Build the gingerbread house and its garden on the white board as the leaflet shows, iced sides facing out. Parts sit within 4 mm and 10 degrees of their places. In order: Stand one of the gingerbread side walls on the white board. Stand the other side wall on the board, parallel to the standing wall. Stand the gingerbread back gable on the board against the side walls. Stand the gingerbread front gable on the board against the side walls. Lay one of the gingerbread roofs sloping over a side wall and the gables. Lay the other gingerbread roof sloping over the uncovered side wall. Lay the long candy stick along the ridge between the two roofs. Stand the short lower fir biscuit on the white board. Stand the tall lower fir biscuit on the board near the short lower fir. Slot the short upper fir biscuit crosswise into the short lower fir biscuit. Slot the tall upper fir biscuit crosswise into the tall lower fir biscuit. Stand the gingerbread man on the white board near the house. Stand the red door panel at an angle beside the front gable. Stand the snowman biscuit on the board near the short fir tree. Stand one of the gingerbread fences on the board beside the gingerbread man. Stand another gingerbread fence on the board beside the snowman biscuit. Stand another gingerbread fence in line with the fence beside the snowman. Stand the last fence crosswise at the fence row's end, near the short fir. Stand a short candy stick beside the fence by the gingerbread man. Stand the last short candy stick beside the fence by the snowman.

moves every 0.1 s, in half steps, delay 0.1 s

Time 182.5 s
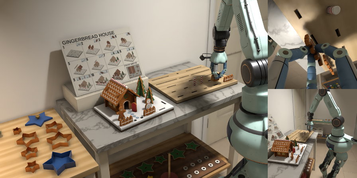C526 R611671634499600499552501586004t500491645i511507646m493502644e613542579

R423470441
R404482427501496497500
R395492421503496498500
R393502421502496499500
R391508419503496501500
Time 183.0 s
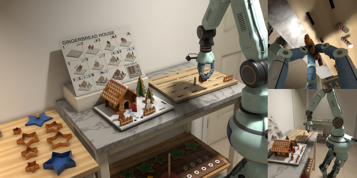C526 R588665616503600501549498587003t500491645i511507646m493502644e606536563

R394512420504494502500
R393514418502494503500
R391516419502496506500
R393516421502496506500i486490492m511498495
R391518419501494509500
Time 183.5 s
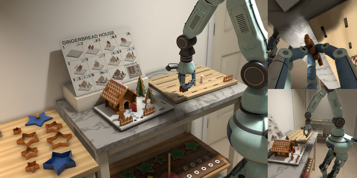C526 R559669593502600505545495589003t500491645i511507646m493502644e598536555

R393518421501494509500
R398518425500496507500
R416518437499498506500
R438518455
R463522474
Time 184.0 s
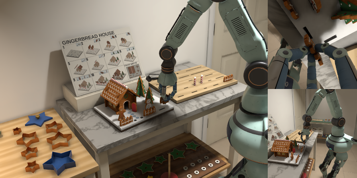C526 R534673574497600507542495591003t500491645i512506647m494502645e586540550

R485526489
R496518498
hold
hold
Ri486490490m511499494
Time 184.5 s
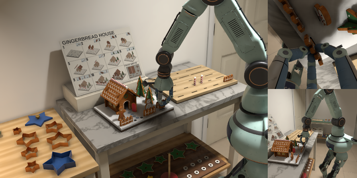C526 R531678572496600506542496591003t500491645i512506647m494502645e580543550

R500500500498500501500
R500502500498498501500
R501504502498496501500
R501508502
R500510500i486490491m510500495
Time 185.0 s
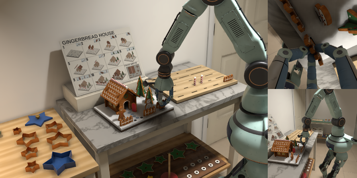C526 R531678572495600505540497591003t500491645i512506646m494502644e580544551

R499512498
R499512498
R500512500
R500510500
R500506500i486492492m510496494
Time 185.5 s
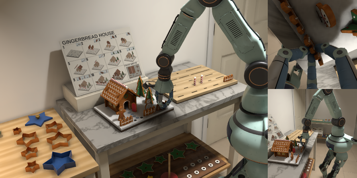C526 R531681572495600505540497591003t500491645i512506646m494502644e578545552

R500502500
hold
hold
Rt500504498i492495496m506498497
Rt500501500i499500500m501500500
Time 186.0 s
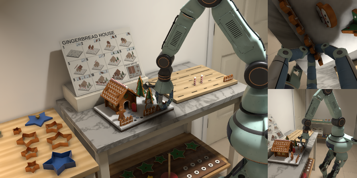C526 R531682572495600505540498591003t500491645i512507646m494501644e577545552

Rt500498500i502501500m498501500
Rt500496500i503502500m496502500
Rt500493500i505502499m492505500
Rt500492501i505503500m491507502
Rt500495501i502501500m494506502
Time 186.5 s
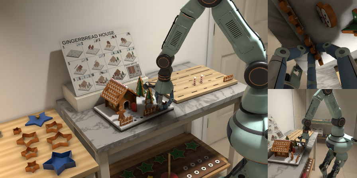C526 R531682572495600505540498591014t500485645i516509646m489504645e577545552

hold
R500492500
R502472499t500499500i499500500
R507454500
R515444504
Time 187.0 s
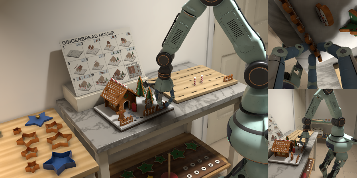C526 R531678572495600505540498591022t500481646i517510646m484509646e579544551

R532444519t500497500i502501500m497502500
R560450541501502497500
R585462561499502496500
R599474570500504493500
R605484576500504493500
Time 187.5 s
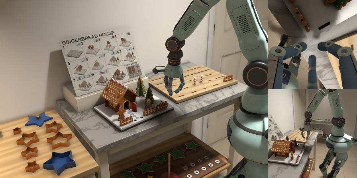C526 R546665582496600504541498591027t500478646i518511646m482511646e595536549

R607492579500504493500
R609498581499506491500
R609502581497506492500
R610504580498506494500
R607506579499504496500
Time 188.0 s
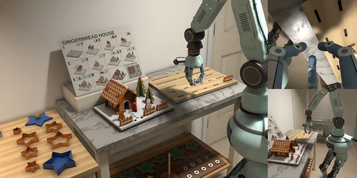C526 R575663604501600502546498589027t500478646i519511646m481511646e604534553

R609508581498504497500
R611508581499506498500
R610508580499506498500
R610510580497504499500
R610510580498504501500
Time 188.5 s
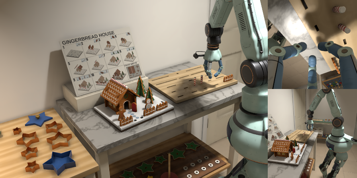C526 R604665625501600499550500587027t500478646i519511646m481511646e609537566

R610510580501504502500
R601512574
R582514560502502499500
R561518543
R534526525
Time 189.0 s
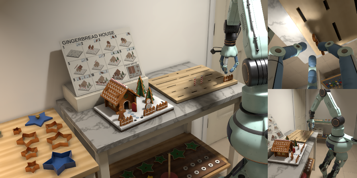C526 R629668644499600499552502585027t500478646i519511646m481511646e620543582

R515524511
R505512504
hold
R500502500500500500500
hold
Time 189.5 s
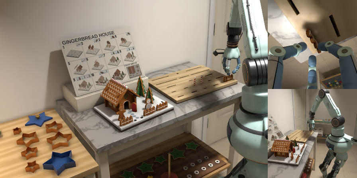C526 R632672647500600499552501585027t500478646i519511646m481511646e622546587

R500510500
R500530500500498500500
R500544500
R498542501
R500530500t500504500i496498500m504498500
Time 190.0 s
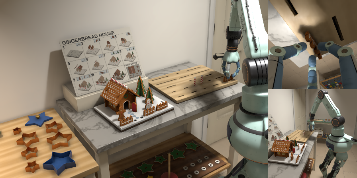C526 R632679647499600499551501586027t500478646i519511646m481511646e622549591

R500514500
Rt500504500i496498500m504498500
Rt500504500i496497500m504497500
Rt500504500i496497500m504497500
Rt500504500i496497500m504497500
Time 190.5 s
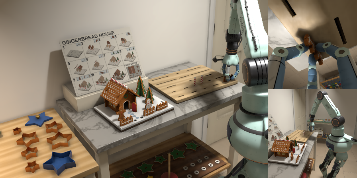C526 R632681647499600499551501586017t500484646i514508647m486508647e623551593

Rt500504500i495498500m504498500
Rt500504500i499500500m505498500
Rt500499500m505498500
Ri500500499m506497500
Rm506497499
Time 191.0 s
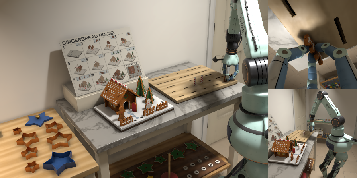C526 R632681647499600499551501586010t500487647i513507648m490505647e623551593

Rt500503499i495497497m504498497
Rt500508497i489494495m508496494
Rt500511495i484492492m513494491
Rt500510495i484492491m513494491
Rt500508496m513495492
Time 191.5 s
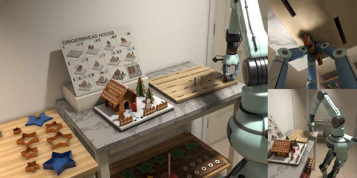C526 R632681647499600499551501586004t500490645i512506647m494501645e623551593

R500494500
R499480498m512496493
R499466498
R499456498
R488450493500498500500
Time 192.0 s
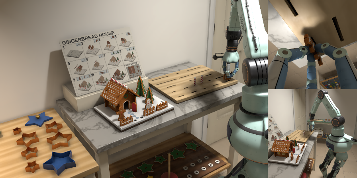C526 R632676647499600499551501586003t500490645i512506646m494501645e622549591

R466454479500494500500
R438462462500484500500
R412474449498468501500
R394484441498454501500
R387494437499442503500i485491491m512497494
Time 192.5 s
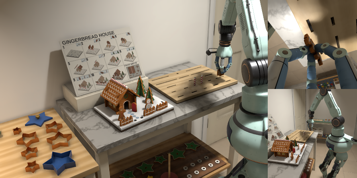C526 R617666637500600499535501594003t500490645i512506646m494501645e616541579

R384500436499434503500
R386506435499432503500
R387510437499432506500
R385512438499432506500
R384512436499432506500
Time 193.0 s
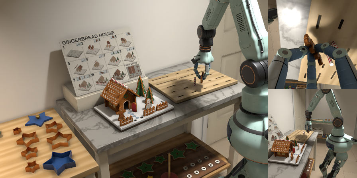C526 R586667619498600499475501597004t500490645i512506646m494501645e606538567

R384514436499432506500i485491491m513498494
R385514438499432506500
R385514438497432507500
R386514440497438507500
R387516441500448507500
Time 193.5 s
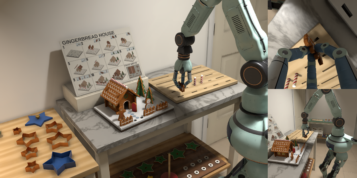C526 R555670601496600496423500563003t500490645i512506647m494501646e595540562

R400516445499462506500
R419516456498476504500
R445520472
R472526488499496503500
R492524496
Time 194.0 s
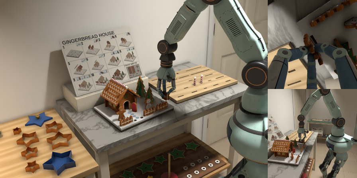C526 R534675590495600494409498542003t500490645i512506647m494501646e583545560

R499512498
hold
hold
Rt500507497m513499493
R498500501
R498502501501502497500
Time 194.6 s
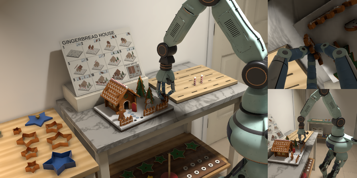C526 R534678589494600494409497541003t500490645i512506647m494501646e581546561

R498506501502502496500t500507496i485492491m512495492
R498510501
R498510501
R500510500
R500510500
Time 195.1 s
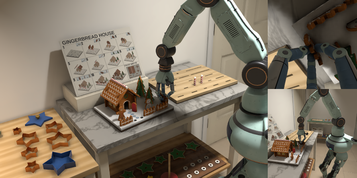C526 R533679590496600495409498542003t500490645i512506646m494501645e580547562

R500512500
R500510500
hold
hold
Ri486492492m511496493
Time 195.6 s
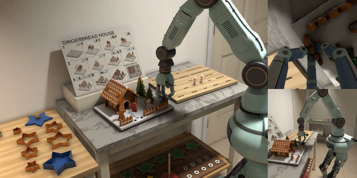C526 R534682590496600495409498542003t500490645i512506646m494501645e578548563

R500500500t500503499i493496497m506498497
Rt500499500i501500500m499500500
Rt500497500i502501500m498501500
Rt500496500i503502500m496502500
Rt500493500i505503499m491506500
Rt500493501m491508501
Rt500496501i501501500
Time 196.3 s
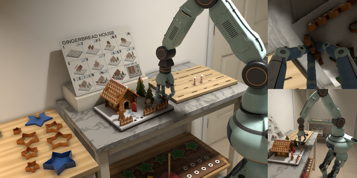C526 R534682590496600495409498542012t500486645i515508647m490503645e578548563

Rt500498501m497504501
R500488500
R501468502
R507450507
R516440513500502500500t500498500i501501500m499501500
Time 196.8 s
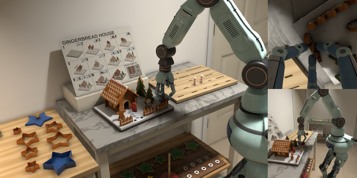C526 R534679590495600495409498542022t500481646i517509647m484509646e580547562

R534440532499510498500t500497500i503502500m497502500
R558446557501520497500
R576460576502530496500
R589474587501538494500
R594486591501542494500
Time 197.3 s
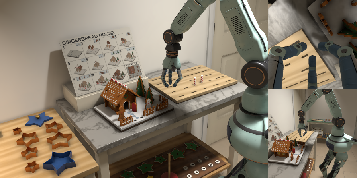C526 R545664602496600496416499554028t500478646i519511647m481511646e592540560

R593496589502540496500
R594502591502540496500
R595506590501540494500
R586510579501532494500
R570512566502520496500
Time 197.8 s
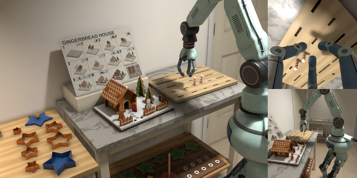C526 R571662627498600498442501582028t500478646i519511647m481511646e600541570

R546518546503512498500
R523526523
R510522510
R502510503
R500502500500500500500
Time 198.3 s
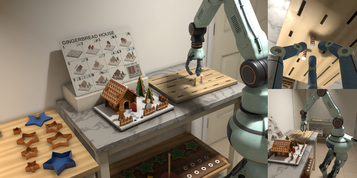C526 R582667638499600499451501587028t500478646i519511647m481511646e602544578

hold
hold
R499512498
R499530498
R500536500
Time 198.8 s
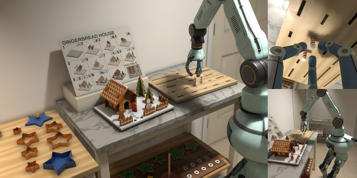C526 R582669637499600499451501587028t500478646i519511647m481511646e601545579

R500532500i499499500
R500520500t500504500i495498500m504498500
hold
Rt500504500i495498500
Rt500504500i495497500m504498500
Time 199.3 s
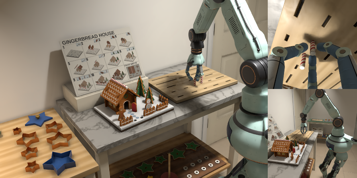C526 R582675638499600499451501587021t500482646i516509647m483510646e600548582

Rt500504500i495497499m504498500
Rt500504500i495497499m504498500
Rt500504500i495497500m504497500
Rt500504500m504497500
Rt500502500i501500500m502499500
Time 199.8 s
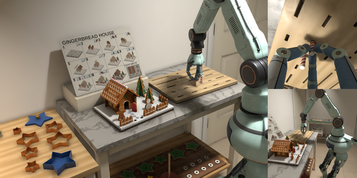C526 R582675637499600499451501587010t500487647i510506647m488507647e600548582

Rt500503498i495497497m505497497
Rt500507496i490494493m510494494
Rt500508495i488493492m511493493
R500492500t500506497i491495495m508495495
R500478500t500506497
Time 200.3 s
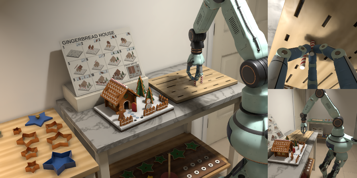C526 R582675637499600499451501587007t500488646i509505646m489506646e600548582

R500462500
R499450498t500507497i491495495m509495495
R489442488
R474440469m509494495
R453444445499498498500i490495494
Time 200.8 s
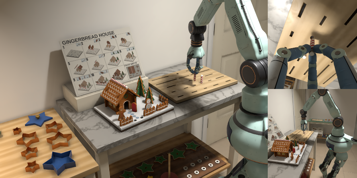C526 R580663636499600499451501587007t500488646i509505646m489507646e602543576

R431452424t500508496
R419462413499498498500i489494494m510494494
R414472406497496499500t500509495i488493493m512493493
R411484406497496499500
R410490407497496499500
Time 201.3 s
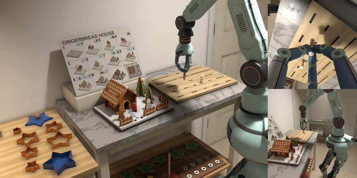C526 R561652613501600499449502586007t500488646i508505646m489506646e601536559

R407494406498496501500
R407498406498496501500
R407504406498496501500
R407508406498496501500
R404512406498496501500
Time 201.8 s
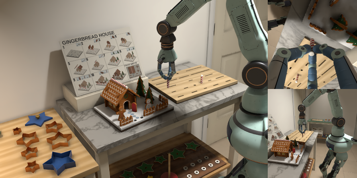C526 R536651587502600499446502584007t500488646i508505646m489506646e596536551

R405514410499496503500
R405520410499496503500
R405524410499496503500
R406530412
R411538416498498504500
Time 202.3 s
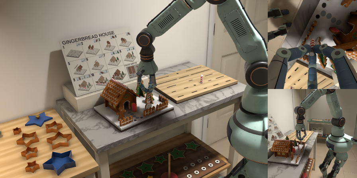C526 R511655562502600500443501582007t500488646i508505646m489506646e582542546

R427548431
R447552454
R469548475
R488540489
R498526497
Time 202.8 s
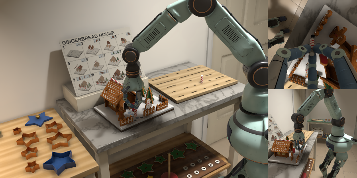C526 R497667548501600499442501582007t500488646i508505646m489506646e567552542

hold
hold
hold
R500502500
R498504501
R498508501
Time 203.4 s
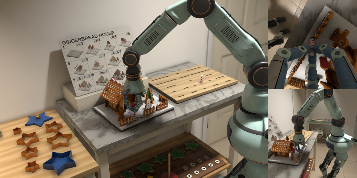C526 R497670548501600499442501582007t500488646i508505646m489506646e565553542

R498510501
R500510500
R500510500
R500512500
R500512500
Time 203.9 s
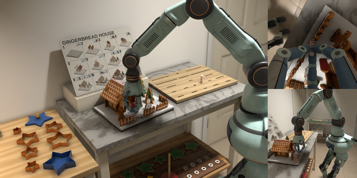C526 R496672548501600499442501582007t500488646i508505646m489506646e564554543

R500510500
hold
R500500500
hold
hold
hold
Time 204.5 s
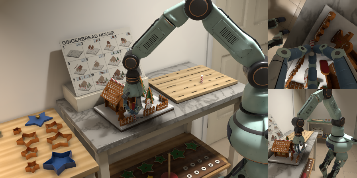C526 R496674548501600499442501582006t500488646i508505646m490506646e563555543

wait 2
Rt500507496i490495494m509493494
Rt500503499i496498498m504497498
Rt500499500i501500500m499501500
Rt500497500i503502500m498502500
Rt500495500i504502500m496503500
Rm497502500
